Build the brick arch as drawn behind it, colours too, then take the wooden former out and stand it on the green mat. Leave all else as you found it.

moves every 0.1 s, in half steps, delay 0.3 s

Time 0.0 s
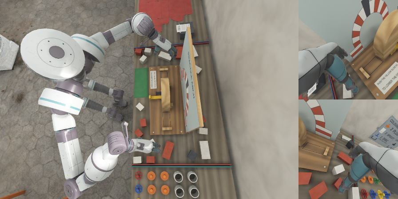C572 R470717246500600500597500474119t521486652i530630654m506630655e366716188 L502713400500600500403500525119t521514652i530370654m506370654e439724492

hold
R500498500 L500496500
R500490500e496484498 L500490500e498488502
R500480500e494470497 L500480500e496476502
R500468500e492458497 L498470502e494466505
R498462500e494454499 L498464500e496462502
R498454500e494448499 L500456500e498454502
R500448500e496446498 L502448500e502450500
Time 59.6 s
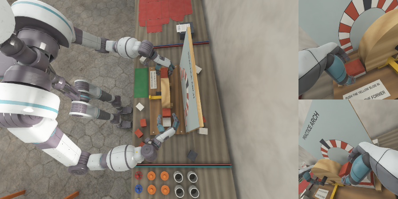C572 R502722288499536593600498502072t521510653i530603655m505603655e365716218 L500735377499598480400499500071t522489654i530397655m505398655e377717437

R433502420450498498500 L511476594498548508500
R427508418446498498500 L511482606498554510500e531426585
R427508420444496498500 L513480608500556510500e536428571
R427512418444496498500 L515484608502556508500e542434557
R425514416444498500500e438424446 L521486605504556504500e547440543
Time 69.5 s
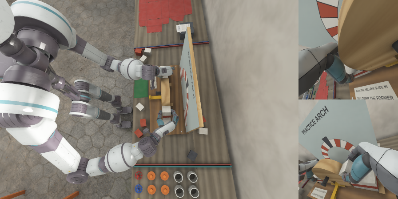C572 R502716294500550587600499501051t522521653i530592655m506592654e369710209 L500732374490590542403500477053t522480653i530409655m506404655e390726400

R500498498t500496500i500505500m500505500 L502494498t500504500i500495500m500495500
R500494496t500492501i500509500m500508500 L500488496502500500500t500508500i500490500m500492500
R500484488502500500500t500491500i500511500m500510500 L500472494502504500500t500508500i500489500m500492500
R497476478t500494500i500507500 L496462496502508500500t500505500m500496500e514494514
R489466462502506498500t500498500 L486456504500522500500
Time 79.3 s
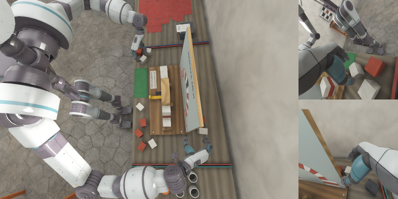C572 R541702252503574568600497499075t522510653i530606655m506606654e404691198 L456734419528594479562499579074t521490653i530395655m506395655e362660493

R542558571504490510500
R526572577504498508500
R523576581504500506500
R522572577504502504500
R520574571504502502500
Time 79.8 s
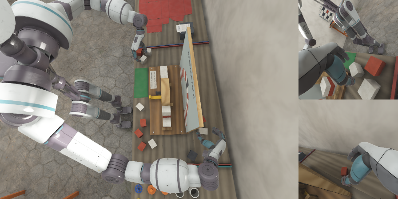C572 R558710263475569568597513522075t522510653i530606655m506606654e434686218 L456734419528594479562499579074t521490653i530395655m506395655e362660493

R514564552504502502500
R509550534
R504528514
R500516506500500500500
hold
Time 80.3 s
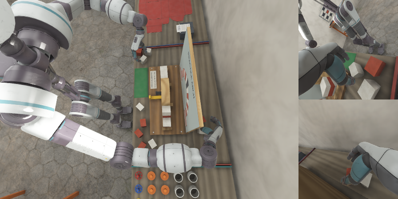C572 R563728282472564571596517523075t522510653i530606655m506606654e440691233 L456734419528594479562500579074t521490653i530395655m506395655e362660493

R500502498
hold
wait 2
R498508500t500503500i500498500m500497500 L500508500t500496500i500503500m500503499
R496518500t500505500i500496500m500495500 L500516500t500494500i500505500m500505499
R494534498m500495500 L500528500t500494500i500505500m500505500
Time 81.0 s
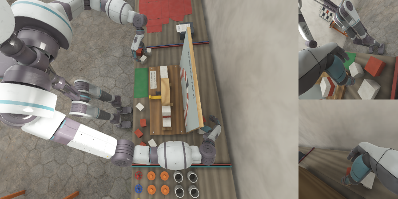C572 R563732284472564572596517523075t522510653i530606655m506606654e441691235 L456734419528594479562499579074t521490653i530395655m506395655e362660493

R494540498t500504500i500496500m500495500 L502534500t500496500i500505500m500505500
R494544498t500504500i500496500m500495500 L502538500t500496500i500505500m500505500
R494542498i500495500m500495500 L502536500i500505500m500505500
R494534498t500504500i500495500m500495500 L500530500t500496500i500505500m500505500
R496526500t499504500i500495500m500495500 L498524500t500496500i500505500m500505500
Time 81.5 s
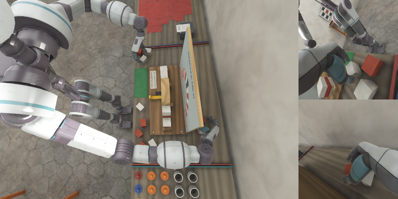C572 R562739283472564572596517523064t522515653i530601655m506599655e440692236 L456740419528594479562500579061t521483653i530402655m506401654e362664491

R498516500t499504500i500494500m499500500 Lt500496500i500501500m500505500
Rt500499500i500494500m500501500 L500504500t500499500m501500500
Ri500494500 Lt501492499i500504499m500501499
Ri500497500 Lt501485498i500510499m500504499
Rt500508499i500495499m500497499 Lt501481497i500512498m500506499
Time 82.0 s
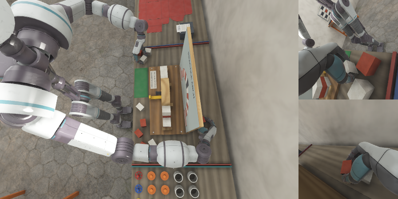C572 R561746283472564572596517523055t521519654i530592655m506596655e439694238 L456745419528594479562500579052t521480654i530407655m506408655e362667489

Rt501516498i500492498m500495499 L500498500
Rt501521497i500488497m500493499 L500494500t501480497i500513498m500507499
R500494500 L500482500
R500482500t501521497i499487497m500493499 L500466500
R500462498t502520497 L502452504502494502500
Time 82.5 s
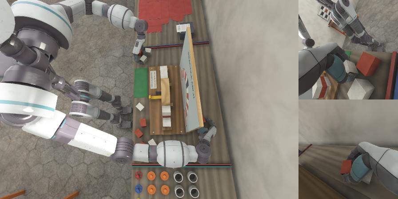C572 R561746283472564572596517523051t521520653i530589655m506594654e439694238 L456745419528594479562500579049t521478653i530409655m506408654e362667489

R498442492498500500500 L502442506504486506500
R493428480496502500500 L508442512504472510500
R489418464494502500500 L517450519506458516500
R486414444492504500500e480482439 L523458525509448520500
R484412430490504500500e480474431 L527462527509442522500
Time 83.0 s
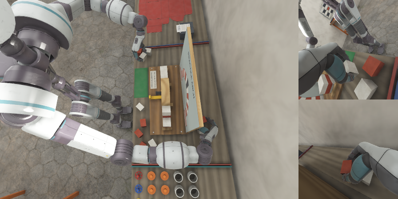C572 R561735282472565571596517522050t521520653i529589655m506593655e438693233 L457734420527595484553499585049t521477653i530409655m506408655e362660493

R482412423490504500500 L527464529505440524500
R482412423488504500500 L527466531503440524500
R479412421488504500500 L529468535501440524500
R479412421488504500500 L531468537499440524500
R474418425486504500500 L529468539495438524500
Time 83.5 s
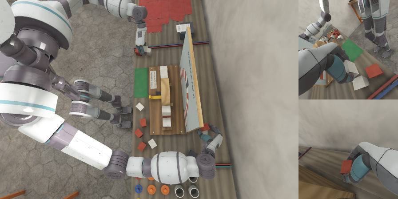C572 R557716266475571566597518517050t521520653i529589655m506593655e433689220 L462725427513599499512500599049t521477653i530409655m506408655e362652496

R468418435486504498500 L527468539493438522500
R451422456486504496500 L527468541491440522500
R431426482486504492500 L525468541489440520500
R414432509484504489500 L525468543487440520500
R405432525484504485500 L521470541485440518500e476478505
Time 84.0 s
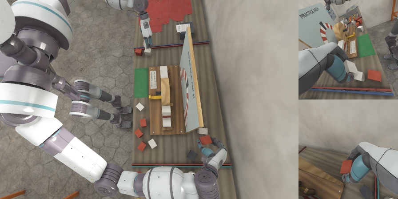C572 R551695248479579558598519510050t521520653i529589655m506593655e429680205 L469717437492600497459500591049t521477653i530409655m506408655e362643499

R399434531485502482500 L517472539483442517500e466510497
R397436533485502482500 L515474538482444515500
R399440535485502482500 L513476532484450510500t502481496
R405446541485502482500 L511482524488462506500
R422460554484502485500 L506490516492476504500
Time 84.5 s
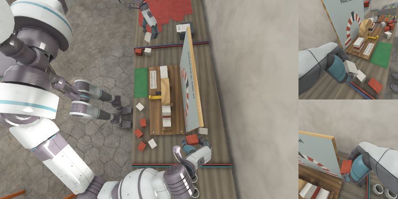C572 R526677251494589545600505504050t521520653i529589655m506593655e407677188 L475709447482595474416499554049t521477653i530409655m506408655e356637500

R442480574482502491500
R465502593480504495500
R483516611478504499500
R492524618478506499500
R494526620476506501500
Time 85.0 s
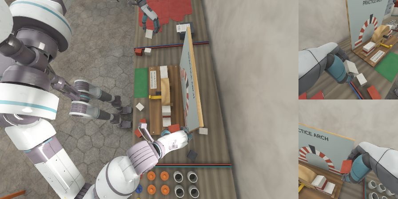C572 R509669264506594532600493501050t522520653i529589655m506593655e400675183 L476706450485592465407499537049t521477653i530409655m506408655e351640499

R492528620476506501500
R492526620476506499500
R492528620478506499500
R492528620476506501500
R492528620476506501500
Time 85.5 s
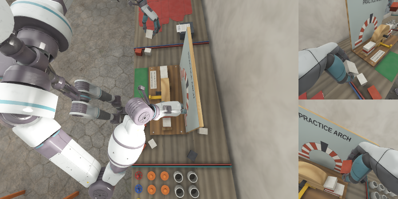C572 R507675292508599512600492497050t522520653i529589655m506593655e421682200 L476706450485592465407499537049t521477653i530409655m506408655e351640499

R492528622476506501500
R493524608480504501500
R495518588484504501500t500520497m500494498e566466570
R494514568486502502500e581412524
R496512560488502502500e592376507
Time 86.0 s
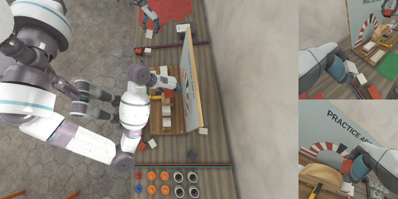C572 R505683322508599491599491493050t522520653i529589655m506593655e442686230 L476706450485592465407498537049t521477653i530409655m506408655e351640499

R496514562488504502500e589366521 L500496498
R494518572488504502500e583368545
R494518578486504502500e576376570 Lt503481497m500508498
R493522590484504504500e569382600
R491524604482506505500e558388632
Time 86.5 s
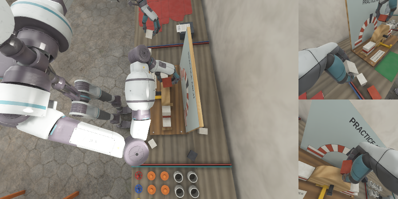C572 R504687339507597478599490491050t521520653i529589655m506593654e462666241 L476706450485592465407498537049t521477653i530409655m506408655e351640499

R492522616480506503500e543396659
R492526620478506503500e523416671
R492530618478506505500e507440672
R492528616478506505500e491458666
R493530596482504503500e480482639
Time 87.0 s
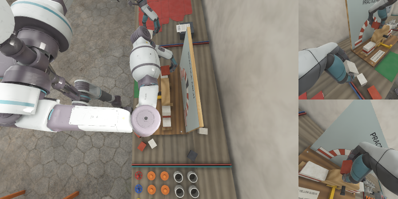C572 R503693364504592462599490487050t521520653i529589655m506593654e478636269 L476706450485592465407499537048t523478653i530409655m506409655e351640499

R494534566486502500500e477500601
R497540526492502500500e486516548
R498546490e496532502
R501548468e501542470
R501548460e501548460
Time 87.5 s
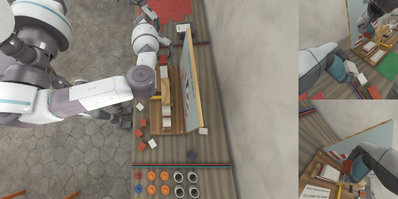C572 R501701387500584446598490484050t521520653i529589654m506593654e476627307 L476706451485592465407499537048t523478653i530409655m506409655e351640499

R503548460e499546460
R501552460e497552460
R501548462e497550460 Lt500481497
R499544466e495548464
R499532474e495534474
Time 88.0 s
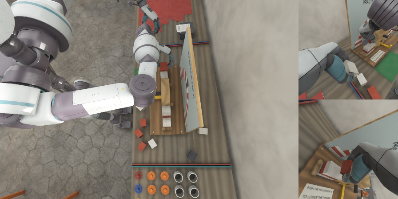C572 R501714379499584446598490484050t521520653i529589654m506593654e475637303 L476706450485592465407499537048t523478653i530409655m506409655e351640499

R499520482
R500510492
R500504498
hold
hold
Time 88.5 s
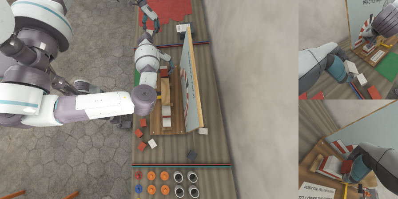C572 R501723372500584446598490484050t521520653i529589654m506593654e474647295 L476706450485592465407499537049t521478653i530409655m506409655e351640499

hold
R500502496498500502500
R500506492
R500508490496500504500e498512494
R500506492t499520497i500488498
R500504494
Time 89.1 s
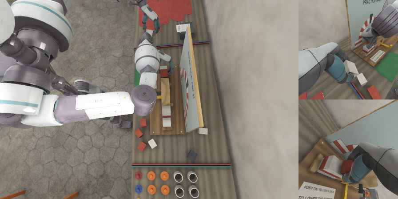C572 R501723372499584446598491484050t521520653i529589654m506593654e474648295 L476706450485592465407499537049t521478653i530409655m506409655e351640499

hold
hold
hold
Rt500510499i500494499m500496499 L490498496494498498500
R500500500502500500500t501500500i500499500m500499500 L478500489486494498500
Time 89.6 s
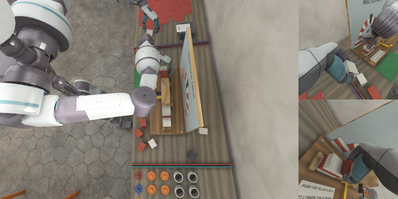C572 R501725370498583444598492484050t521520653i530589655m506594654e474649294 L476706450485592465407499537049t521478653i530409655m506409655e351641499

Rt500499500i500501500m500501500 L453514479472488497500e427580466
L435528472462482495500e396598449
Rt499500500i500501500m500501500 L421544468454476493500e380602434
Ri500501500m500502500 L419550467452474494500
R500496500t500496500i500505500m500505500 L431548462454474495500
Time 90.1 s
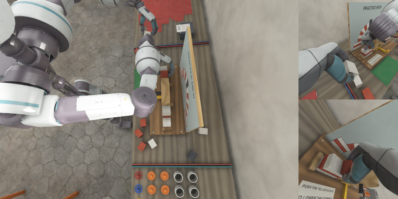C572 R502725370498584445598493484054t521518653i530590655m506594654e474649294 L470707447489587452405505531049t521478653i530409655m505409655e344649496

R500492502498500500500t501494500i500512500m500508500 L449544458458474499500
R500478504498498500500t501492500i500513500m500510500e506478508 L491532454468482503500
R498464508500496500500t501495500m500506500e510462506 L535520455478490509500
R488448500504488502500t500498500m500502500e513466476 L577504456488498512500
R475442483508476504500e512480436 L599498457494502514500t502480496
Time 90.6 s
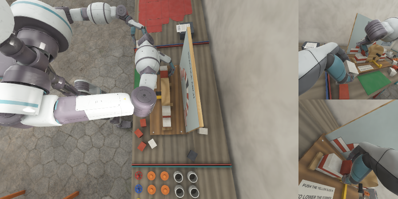C572 R501724370498583444599492485067t521514653i530599655m505602655e474649294 L454718436506563422401516504049t521478653i530409655m505409655e316674476

R461444457514462506500 L605494457498504514500
R452444439518452507500 L601490455498504512500
R442448428518446513500 L593490453500502512500
R434448422519444517500e495452334 L588490449500502510500
R433448420519440519500e480448325 L580486443502500508500
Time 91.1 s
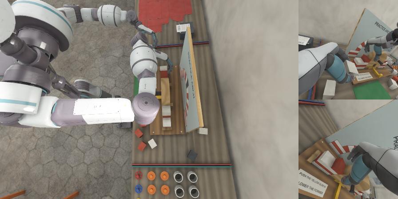C572 R494709365508588453599495509075t521510653i530605655m505606655e477640276 L477719423499556417400505504048t521478653i530409655m505409655e340677482

R435454416517440519500e464450317 L562482430506498506500
R437462410515440522500e444458316 L543476415508496504500
R443470404513440520500e426460316 L527472403510494500500
R447482400511442520500e410462321 L517470397512494498500
R451490397509442520500e397462331 L513470396514494498500e546504493
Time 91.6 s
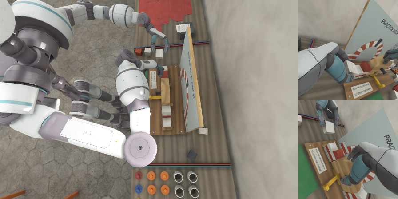C572 R480699348515594470585504553075t521510653i530605655m505606655e474630242 L494716409495557418400497504048t521478653i530409655m505409655e360676484

R453494395507442520500e385458344 L515470397514494498500e547530475
R457500395507442520500e382456364 L513482406512494498500
R459504399505444522500 L511494420508494498500
R465514405505446520500 L508508440506496498500
R473526411505450520500 L505518460
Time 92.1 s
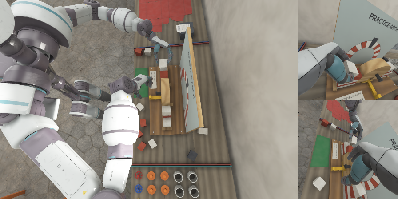C572 R467695323511598483546510588075t521510653i530605655m505606655e452620199 L499709383500565424400499499049t521478653i530409655m505409655e373676483

R479542413505452520500 L501524476
R483552414505452520500 L502520486
R485562412505452520500 L502512494
R485568408503450520500e472522485
R485572404501448522500e488522494
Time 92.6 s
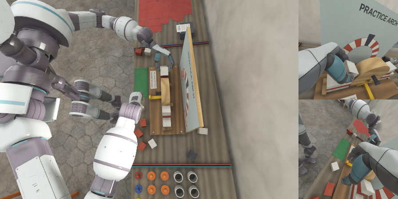C572 R458702300502599490500510599075t521510653i530605655m505606655e428614178 L501713371502568426400500497049t521478653i530409655m505409655e378687474

R485572404499448522500e502522502 Lt503480497
R483574408497450522500e514526510
R485574416495452518500e524524515
R488568428495458516500e527522519
R490560450494470512500e527520519
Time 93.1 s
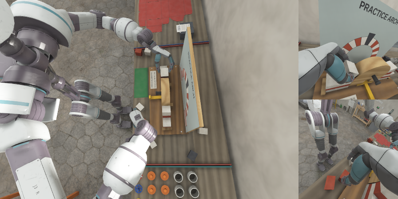C572 R453719277488599490456503590075t521510653i530605655m505606655e421620174 L501714371502568427400500497049t522478653i530409655m505409655e378688474

R495544470494484506500
R498528486496492502500
R500514496
R500504500498500500500
hold
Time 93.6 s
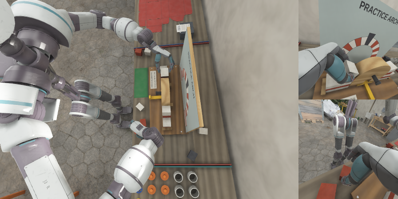C572 R450733263482597484434500575075t521510653i530605655m505606655e426625177 L501714371502568427400500497049t522478653i530409655m505409655e378688474

hold
R500510498t500501500i500501500m500499500 L500502498
R502522498t500504500i500497500m500496500 L500506496
R502536498t500505500m500495500 L498510494
R502542498i500497500m500495500 L498512494500502500500
